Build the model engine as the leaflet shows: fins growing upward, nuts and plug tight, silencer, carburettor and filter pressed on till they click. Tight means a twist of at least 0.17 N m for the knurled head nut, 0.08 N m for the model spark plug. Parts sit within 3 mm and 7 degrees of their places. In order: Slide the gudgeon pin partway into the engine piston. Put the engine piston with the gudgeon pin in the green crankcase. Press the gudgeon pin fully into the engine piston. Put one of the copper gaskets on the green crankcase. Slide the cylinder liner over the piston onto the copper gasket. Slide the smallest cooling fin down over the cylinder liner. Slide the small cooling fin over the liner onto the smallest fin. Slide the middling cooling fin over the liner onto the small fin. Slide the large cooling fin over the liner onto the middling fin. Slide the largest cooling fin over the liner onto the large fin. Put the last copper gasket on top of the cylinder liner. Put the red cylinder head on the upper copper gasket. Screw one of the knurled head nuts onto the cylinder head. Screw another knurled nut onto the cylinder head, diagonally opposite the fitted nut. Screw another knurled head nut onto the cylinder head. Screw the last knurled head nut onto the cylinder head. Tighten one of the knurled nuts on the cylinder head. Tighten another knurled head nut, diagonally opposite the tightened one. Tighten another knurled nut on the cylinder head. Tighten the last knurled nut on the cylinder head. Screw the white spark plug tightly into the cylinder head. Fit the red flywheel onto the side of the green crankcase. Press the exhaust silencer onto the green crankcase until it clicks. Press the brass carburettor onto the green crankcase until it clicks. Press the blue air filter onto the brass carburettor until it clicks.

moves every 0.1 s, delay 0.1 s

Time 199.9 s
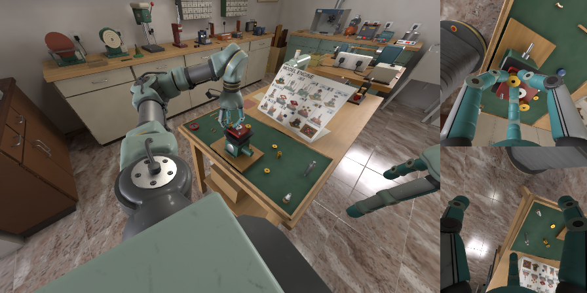C545 R575562273500600500448500586142t500418647i571541647m429541647e609519214 L508591374500600500494500600018t500516646i514490646m483492645e442552361 E559545

L500499497500569500500
L500499496500569500500
L500500496500569500500
L499500496500569500500
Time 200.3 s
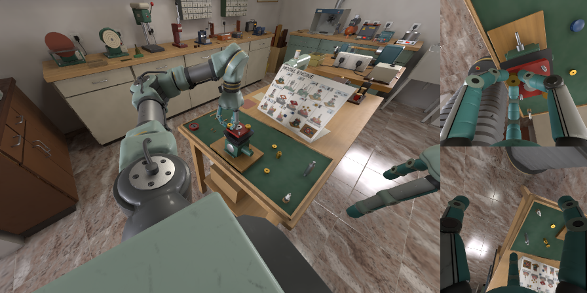C545 R575562273500600500448500586142t500418647i571541647m429541647e609519214 L508591374500600500567500574018t500516647i515491646m484491646e442551361 E559545

L499500496500568500500
L499499496500568500500
L499499497500568500500t499490495m512504494
L498500497500569500500
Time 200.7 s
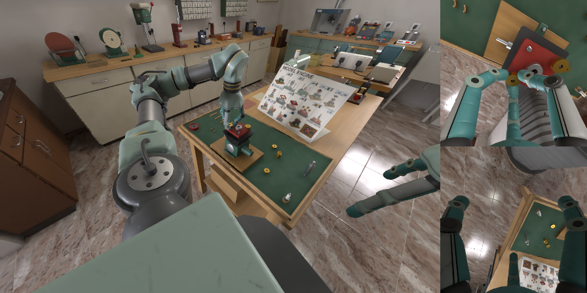C545 R575562273500600500448500586142t500418647i571541647m429541647e609519214 L508591374500600500600500495018t500516646i515491646m485491645e441551361 E559545

L498500497500569500500
L498499497500569501500
L498499497500569501500
L498499498500569501500
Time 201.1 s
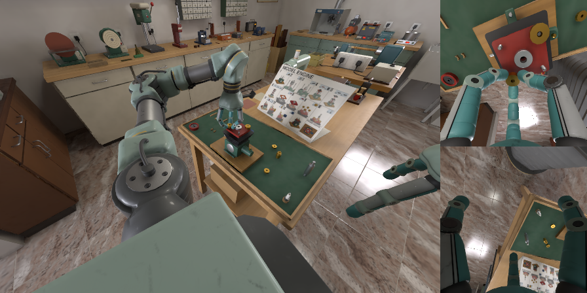C545 R575562273500600500448500586142t500418647i571541647m429541647e609519214 L508591374500600500573500432018t500516646i516491646m485491645e441551361 E559545

L498500498500568500500
L498500498500568500500i487509493
L498500498500565500500t500493497i490507495m509504496
L498499498500547500500t500498499i496502499m503501499
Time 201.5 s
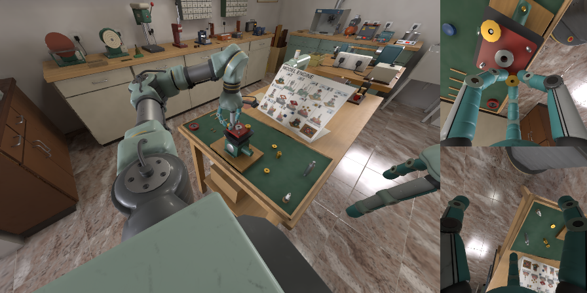C545 R575562273500600500448500586142t500418647i571541647m429541647e609519214 L508591374500600500493500400018t500515646i515491646m485490645e441550361 E559545

Lt500501500i501500500m499500500
Lt500503500i502499500m499499500
Lt500504500i503499500m498498500
hold
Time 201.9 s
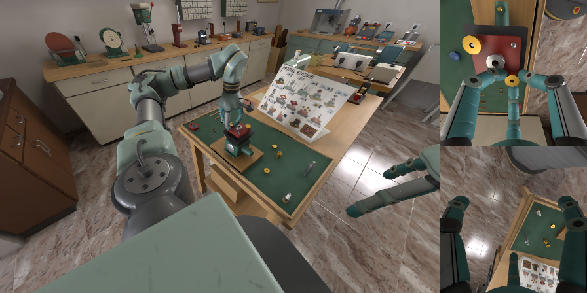C545 R575562273500600500448500586142t500418647i571541647m429541647e609519214 L508592374501600500472500404023t500518646i518489647m483489646e441550361 E559545

L500499499i502500500m499499500
Lm501501500
L500498499
L500495498i502500500
L500492498500497500500
L500492498500478500500i502500500
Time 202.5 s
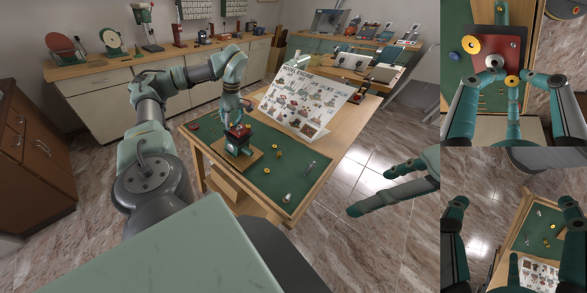C545 R575562273500600500448500586142t500418647i571541647m429541647e609519214 L508591374500600500472500404025t500520646i518489646m483489646e441550361 E559545

L500495499500456500500i501500500
L500497499500439500500i499500500
L500499499500432500500t500502500i499500500m499500500e503499500
L500498499500430500500
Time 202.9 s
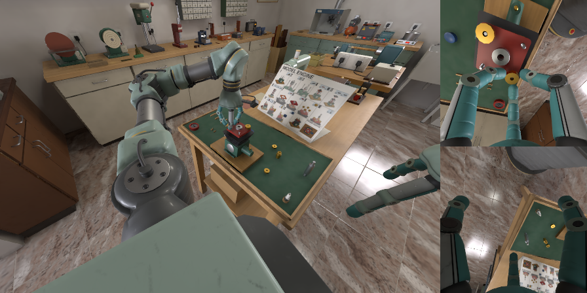C545 R575562273500600500448500586142t500418647i571541647m429541647e609519214 L508590374500600500510500401025t500520646i520489646m483490646e441550362 E559545

L500498499500430500500m498499500
L500498499500430500500m498499501
L500499499500430500500
L500499499500430500500i501500500
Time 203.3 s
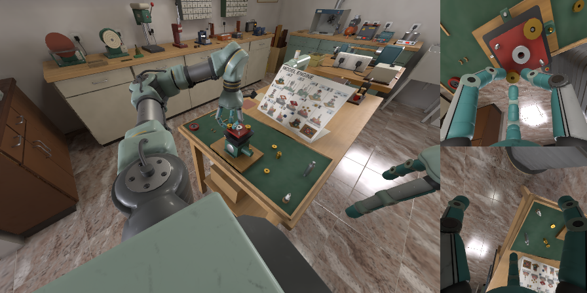C545 R575562273500600500448500586142t500418647i571541647m429541647e609520214 L508590374500600500585500447028t500522646i519489646m481489646e442551362 E559545

L500499499500430500500
L500498499500430500500
L499498499500430500500
L499498498500430500500
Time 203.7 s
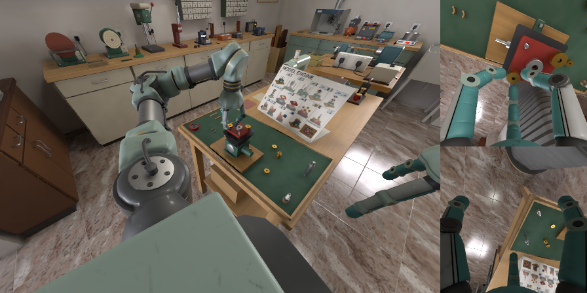C545 R575562273500600500448500586142t500418647i571541647m429541647e609520214 L508590374500600500599500515029t500522646i520489646m480488647e442551362 E559545

L499499498500430500500
L499499499500430500500
L499498499500430500500
L499498499500429500500
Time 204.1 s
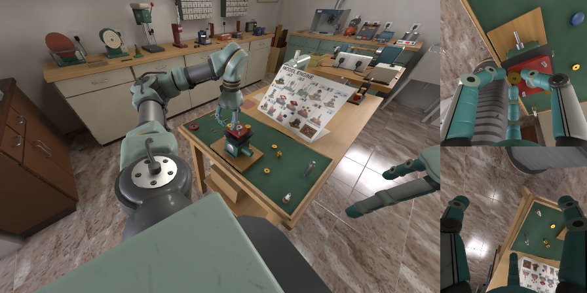C545 R575562273500600500448500586142t500418647i571541647m429541647e609520214 L508590374500600500557500582029t500522646i520489646m480488647e442552362 E559545

L500498498500429500500
Re499500501 L500499498500430500500e502500501
L500499498500430500500
L499498498500430500500
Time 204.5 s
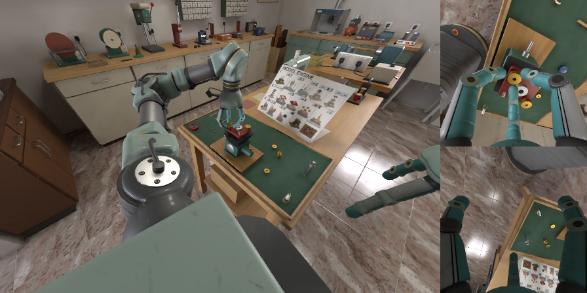C545 R575562273500600500448500586142t500418647i571541647m429541647e609520214 L508590374500600500480500598029t500522646i520489646m480488647e442553362 E559545

L499498498500430500500
L499499498500430500500
L500499499500430500500
L500499498500430500500
